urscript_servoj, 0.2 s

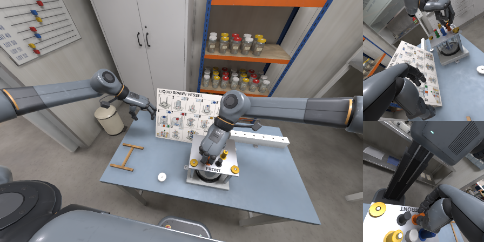R joints 87 61 -98 107 -46 69 75, 359 -55 219, -1 2 -100, -87 49 2, 6, tips 17 32 123, 24 54 125, 6 55 125, -14 43 56. L joints 57 90 -74 96 -46 52 108, 517 269 223, 0 0 -100, -34 94 0, 62, tips 17 -7 124, 27 -86 125, 6 -86 125, -13 -40 66. Torso joints 717. Base. Head 10 48. Camera 128 14 671, 66 12 -74, 18 -98 0
servoj([1.5149, 1.0607, -1.7123, 1.8729, -0.8073, 1.2127, 1.3038]) # right
rq_move(238) # right
set_thumb([0.017, 0.032, 0.123]) # right
set_index([0.024, 0.054, 0.125]) # right
set_middle([0.006, 0.055, 0.125]) # right
set_ring([-0.014, 0.043, 0.056]) # right
servoj([1.0032, 1.5773, -1.2988, 1.6723, -0.8045, 0.8997, 1.8867]) # left
rq_move(91) # left
set_thumb([0.017, -0.007, 0.124]) # left
set_index([0.027, -0.086, 0.125]) # left
set_middle([0.006, -0.086, 0.125]) # left
set_ring([-0.013, -0.040, 0.066]) # left
set_torso([0.717])
set_base([0.000, 0.000, 0.0000])
set_head([0.1790, 0.8385])

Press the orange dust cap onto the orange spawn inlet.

servoj([1.5150, 1.0565, -1.7119, 1.8689, -0.8078, 1.2183, 1.2979]) # right
rq_move(255) # right
set_thumb([0.017, 0.035, 0.122]) # right
set_index([0.024, 0.052, 0.124]) # right
set_middle([0.006, 0.053, 0.124]) # right
set_ring([-0.013, 0.043, 0.056]) # right
rq_move(90) # left
set_base([0.000, 0.000, 0.0001])
